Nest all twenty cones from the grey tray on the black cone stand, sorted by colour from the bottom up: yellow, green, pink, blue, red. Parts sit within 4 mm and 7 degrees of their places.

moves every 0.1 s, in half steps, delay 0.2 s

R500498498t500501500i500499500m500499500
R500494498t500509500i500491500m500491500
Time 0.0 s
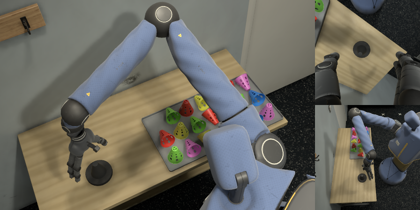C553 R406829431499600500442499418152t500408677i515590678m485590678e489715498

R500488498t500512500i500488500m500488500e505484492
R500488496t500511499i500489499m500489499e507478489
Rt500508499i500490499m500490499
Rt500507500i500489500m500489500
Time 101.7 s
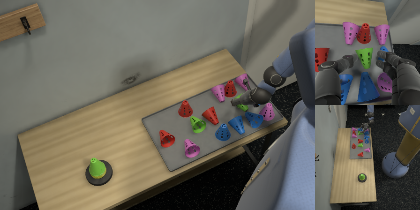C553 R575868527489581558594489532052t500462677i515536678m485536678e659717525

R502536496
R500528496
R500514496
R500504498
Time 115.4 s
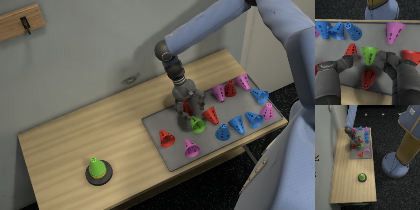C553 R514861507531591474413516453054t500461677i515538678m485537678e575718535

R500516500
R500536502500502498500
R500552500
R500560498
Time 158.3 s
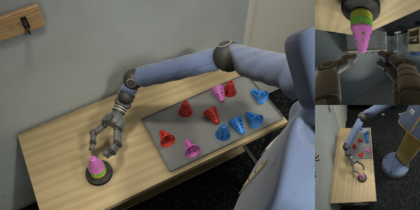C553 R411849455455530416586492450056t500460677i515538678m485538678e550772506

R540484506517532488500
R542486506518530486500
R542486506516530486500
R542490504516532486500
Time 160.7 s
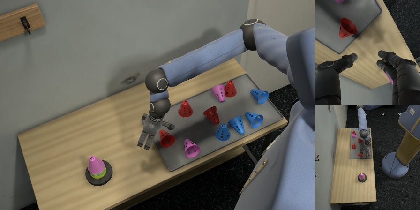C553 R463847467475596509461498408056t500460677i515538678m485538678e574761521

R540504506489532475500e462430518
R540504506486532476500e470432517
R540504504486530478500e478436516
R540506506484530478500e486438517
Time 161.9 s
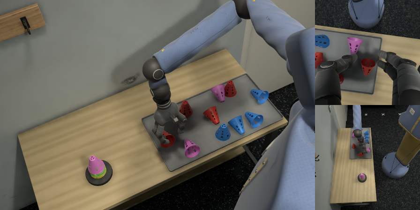C553 R489853472513597479411502454056t500460677i515538678m485538678e567729531

R542514506479530492500
R545516509479528494500
R548520507482522496500
R544522507490512499500
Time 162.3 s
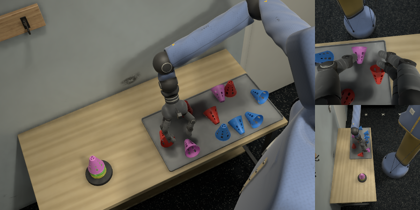C553 R498856473513591461403503475056t500460677i515538678m485538678e580733533

R532518503
R512506499500502500500e508500501
Re496496502
hold
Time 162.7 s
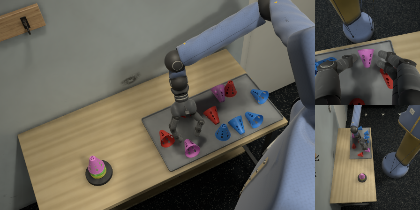C553 R506861475511588455402503482056t500460677i515538678m485538678e591736533

R502498498
R504510500500498500500
R506528503500496500500
R504546500500496500500
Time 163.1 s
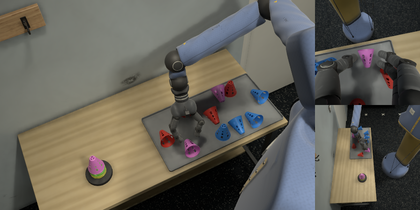C553 R506861475511589455402503482056t500460677i515538678m485538678e591735533

R504560500500496500500
R502560498
R500550498
R500538498
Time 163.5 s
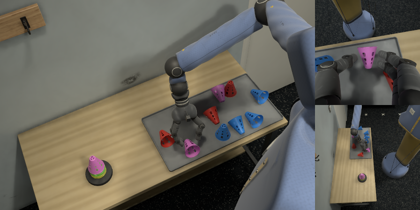C553 R507870476512588454402503480056t500460677i515538678m485538678e589740532

R500532498e489516493
R500522496e490510495
Re494500499
R502500498
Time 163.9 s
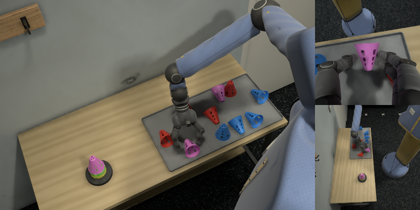C553 R506880476512588454402503479056t500460677i515538678m485538678e586745530

hold
Rt500502499i500499500
Rt500506500i500495500m500496501
Rm500496500
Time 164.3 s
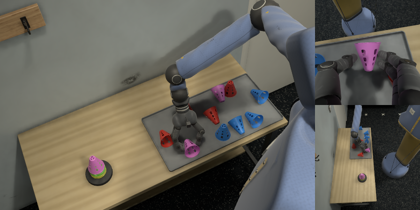C553 R507882476512588455402503479056t500460677i515538678m485538678e585745530

Rt500505500i500495500m500495500
Rt500500499i500501500m500495500
Rt500499500i500501500m500495500
Rm500495500
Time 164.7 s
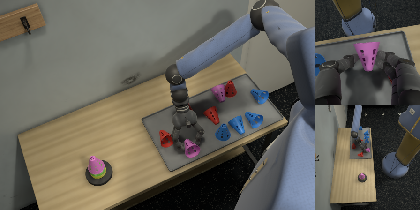C553 R507882476512588455402503479048t500464677i515535678m485534678e585745530

Ri500499500m500495500
Rm500495500
Rm500495500
Rm500495500
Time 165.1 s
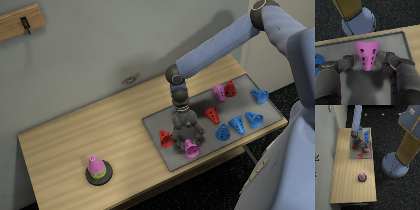C553 R507882476512588455402503479047t500463677i515536678m485529678e585745530

Rm500495500
Rt500503499i500498499m500499499
Rt500507499i500495499m500497499
R500496498t500511498i500493499m500495498
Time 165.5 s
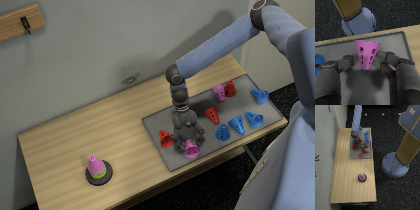C553 R507882476512588455402503479045t500463677i515535678m485524678e585745530

R500484498t500510498i500492499m500493498
R500464498t500510498i500491499m500492498
R500438498i500491498
R500416496t500510497m500492498
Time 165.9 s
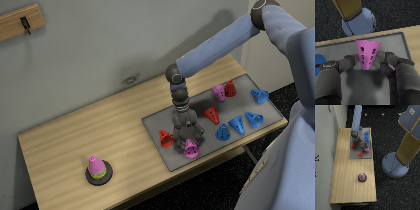C553 R507881476512588455402503479041t500466677i515534678m485524678e586744530

R500416498
R500430498
R498456498
hold
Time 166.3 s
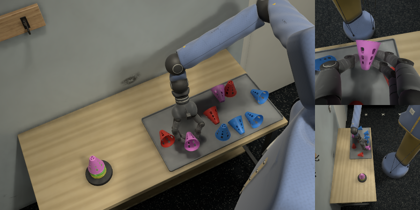C553 R507864476512589455402502480039t500467676i515533678m485523678e590737533

R500496496
hold
hold
R487488495
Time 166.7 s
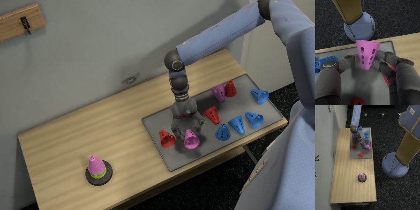C553 R507860476512588455402503479038t500467676i515532678m485523678e591735533

R465476488
R446466482507494507500e460486500
R436466479516488516500e464478502
R438468477522484522500e476484501
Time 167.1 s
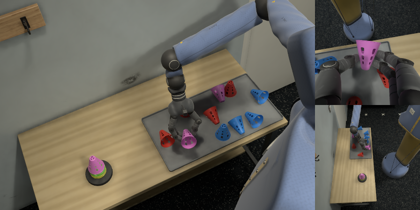C553 R502857474512589455402502479038t500467676i515532678m485523678e588735533

R444472480524484525500e484492500
R448474480525484527500e490492501
R450478481525484527500e488492501
R448478480523482527500e488494501
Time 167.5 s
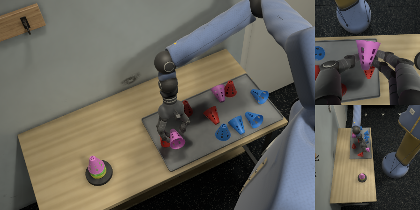C553 R489851471501596470406491467038t500467676i515532678m485523678e582731533

R446478480523482527500e488500499
R448480480525484527500e488500499
R450480481525484527500
R450482481525482527500
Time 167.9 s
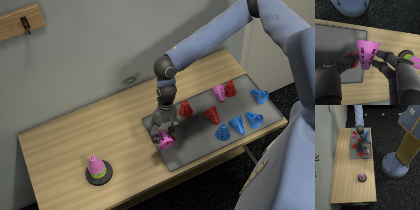C553 R477847468485598486414480453038t500467676i515532678m485523678e578730533

R448482478523482529500
R448484480523484529500
R450484481525484527500
R448484480525482527500e494516495
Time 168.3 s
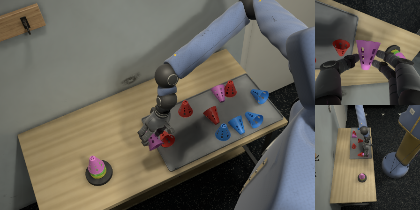C553 R465844464466594500426473439038t500467676i515532678m485523678e574731532

R446484480523482529500e504518496
R448486480523482529500e511524495
R448488480525482529500e513530493
R448488480525484529500e513530493
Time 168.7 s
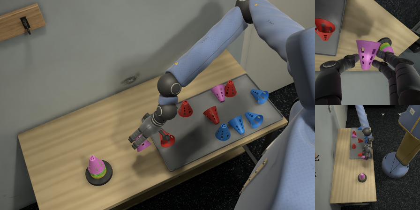C553 R453840461448585510440472425038t500467676i515532678m485523678e571734530

R448488482523484529500e513526495
R448490482523482529500
R450492483523482529500e507542487
R449492485523482529500e504550482
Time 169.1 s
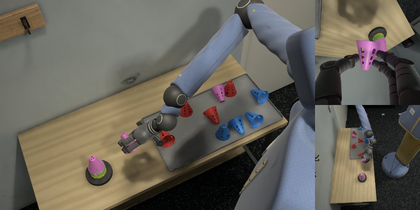C553 R441838457432571516455476414038t500467676i515532678m485523678e570740529

R449492485523482529500
R445494484525482531500
R443496484525482531500
R443498486525482531500
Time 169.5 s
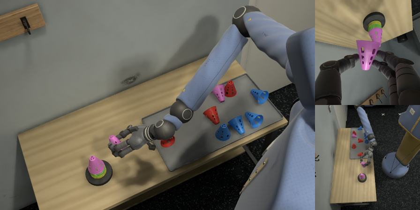C553 R429836454418554517470484406038t500467676i515532678m485523678e568747526

R445498486525484531500e453536469
R443502484525484531500
R440506482525484529500
R442514482520486522500
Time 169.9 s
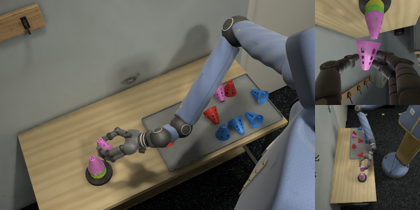C553 R416835451407533513485496401038t500467676i515532678m485523678e558754520

R449520485511492513500e459528468
R465514490e472516479
R485506492502500502500e485508488
hold
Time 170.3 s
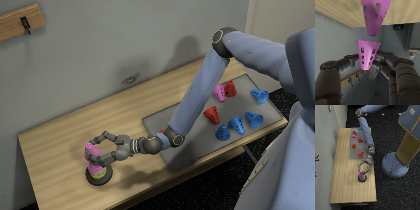C553 R405838447402520508493506400038t500467676i515532678m485523678e549761512

hold
hold
R505518494
R507542491
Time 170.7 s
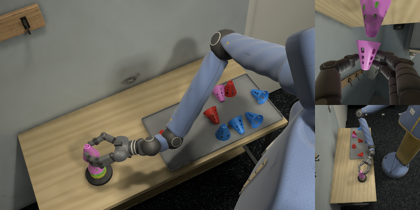C553 R404838447402519509492506400038t500467676i515532678m485523678e547761511

R507562491e497538476
R505566494e493538473
R504558496e495534475
R502544496e496526479
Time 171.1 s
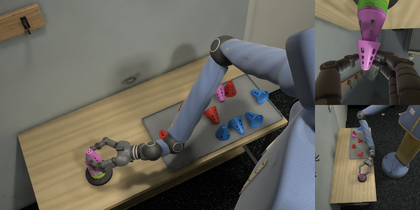C553 R405848446402519509492506400038t500467676i515532678m485523678e546767508

R500534498
R502528498
R500514498
hold
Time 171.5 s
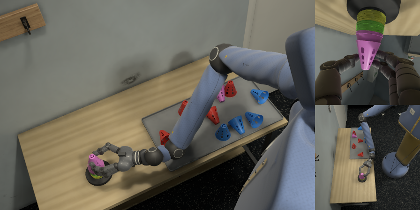C553 R405858446402519509492506400038t500467676i515532678m485523678e546773503

hold
hold
Rt500507499i500493499m500494499
Rt500503500i500498500m500498500
Rt500499500i500501500m500501500
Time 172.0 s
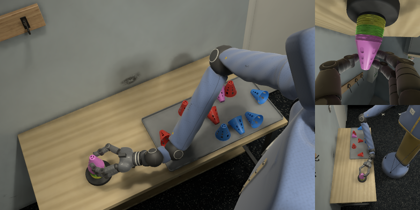C553 R405860446402519509492506400040t500466676i515533678m485523678e546774502

Rt500499500i500502500m500502500
Rt500498499i500503499m500503499
Rt500497500i500504500m500504500
Rt500493500i500507500m500515500
Rt500496500i500504500
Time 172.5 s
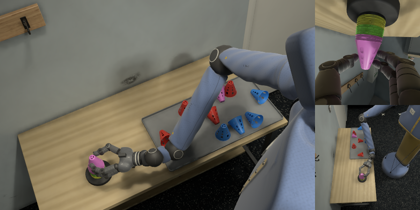C553 R405860446402519509492506400045t500463677i515535678m485525678e546774502

hold
hold
hold
hold
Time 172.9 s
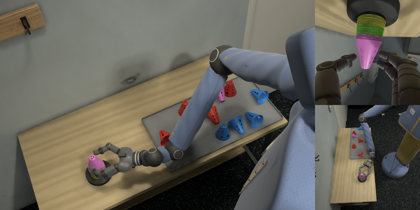C553 R405860446402519509492506400058t500458677i515541678m485538678e546774502

R520480502t500501500m500499500
R539464510502500498500t500504500i500497500m500496500
R560460526507496493500t500503500e540446557
R572464538514490485500i500498500m500498500e551424570
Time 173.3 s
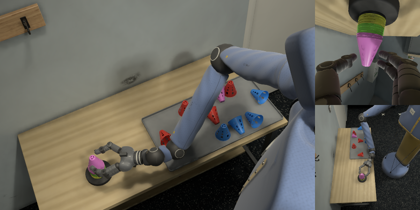C553 R408857447402520509492506401059t500459676i515540678m485540678e547773503

R576472544518486478500t500506499i500495499m500495499e579426573
R574478544521484474500t500501500i500499500m500498500e586428565
R572482544523484474500t500505499i500496500m500495499e570418560
R570484544523484472500t500498500i500500501m500501500e573418554
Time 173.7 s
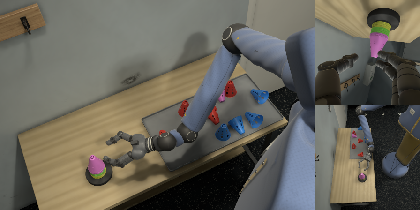C553 R421852454404529506499516401052t500463676i515537678m485537678e559760517

R568488543521482472500e580430545
R570490546521482472500
R571490548521484470500t500499501
R569492548523484470500e557432528
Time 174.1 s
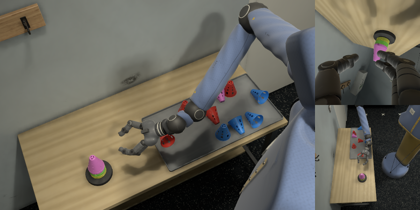C553 R436849464411545502514531406049t500464676i515536678m485535678e575746528

R569492548523484470500e564444523
R570494546521484470500
R568494545521484472500
R567496547523484470500
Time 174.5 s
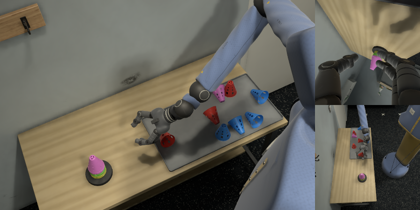C553 R453849476423564502533543416051t500463677i515536678m485536678e588732534

R569498548523484470500
R569496548523484470500e536464506
R569498548523486470500e532474503
R567498547523486470500e517466506
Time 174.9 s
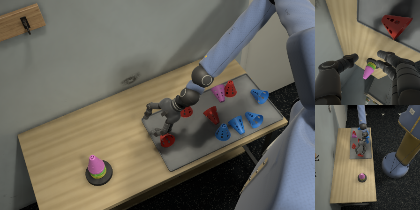C553 R468849486436577505551548429051t500463677i515536678m485536678e596721537

R566500545521486470500e505462507
R566500545521486470500
R568500545523486470500e510486501
R568500545525484471500e512494501
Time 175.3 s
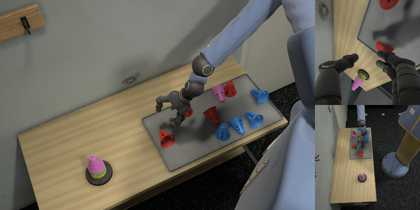C553 R483850497452587513568546443051t500463677i515536678m485536678e601714538

R568502545523486470500e504492502
R567504547523486470500e488486501
R567504547523486470500
R566504545525486471500e492502501
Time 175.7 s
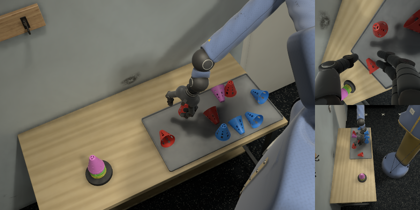C553 R498850507467591523582540459051t500463677i515536678m485536678e604711538

R568504545525486471500e496514498
R570506546525486471500e492512499
R567508547525486471500
R568508545525486471500e490516501
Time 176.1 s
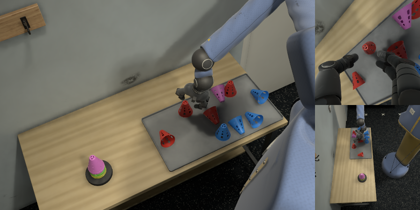C553 R512852518482591536592528475051t500463677i515536678m485536678e604711538

R566508545523486472500e498526496
R568510543523486472500e494522497
R568512545525486471500e480522498
R568514545525486471500e472520497
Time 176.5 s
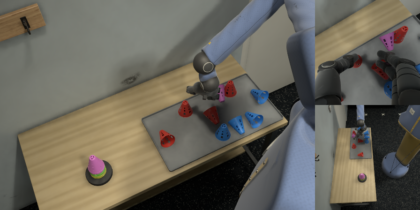C553 R525854527493587548598515487051t500463677i515536678m485536678e604713538

R570520544523488472500e478518500
R566520543520488478500e492518495
R555518534514492485500e527524495
R544516525507498493500e549524495
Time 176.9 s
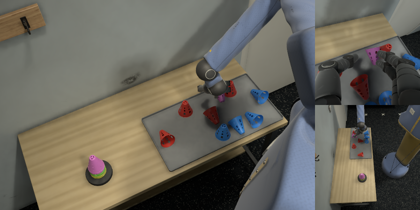C553 R542858539504578563600494500051t500463677i515536678m485536678e601717538

R525508513e539518494
R508500503502500500500e519508496
hold
hold
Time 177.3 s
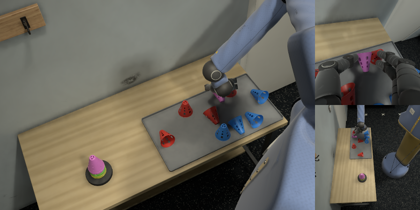C553 R549861544507574566599490502051t500463677i515536678m485536678e608721537

R498496496
R500498496
R499514492
R495534489
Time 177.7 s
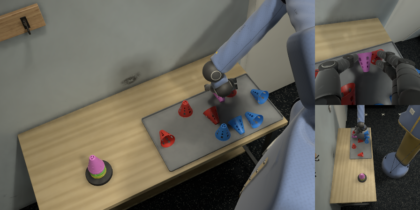C553 R549861544506574567599490502051t500463677i515536678m485536678e608721537

R495552489500502500500e493544491
R497560494e503550488
R503556494
R502546496
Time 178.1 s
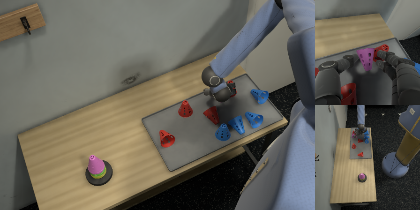C553 R548869543507574567599490501051t500463677i515536678m485536678e605727536

R500536496
R500528496
R501514494
hold
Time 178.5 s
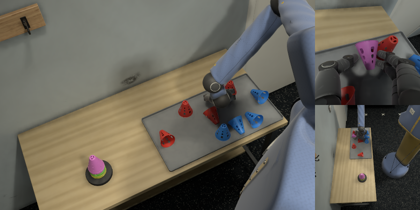C553 R548881543507574567599490501051t500463677i515536678m485536678e603734534

hold
hold
hold
hold
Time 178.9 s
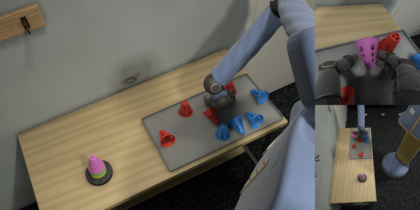C553 R548882543507574567599490501051t500463677i515536678m485536678e603735534

R498496498
hold
hold
hold
Rt500505500i500494500m500496500
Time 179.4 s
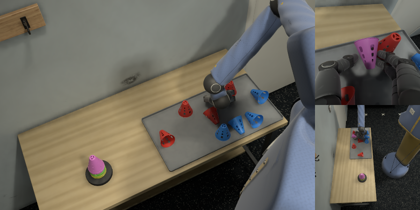C553 R548882543507574567599490501051t500463677i515536678m485536678e603734534

hold
Rt500505500m500496500
Rt500501500i500499500m500496501
Rt500502499i500498499m500499500
Rt500506498i500495498m500497499
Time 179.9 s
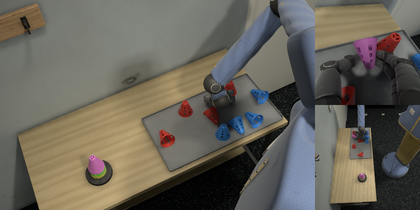C553 R548882543507574567599490501044t500466677i515532679m485533678e603734534

Rt500509497i500493498m500495498
Rt500511497i500491498m500494498
R500484496t500510498
R500464496
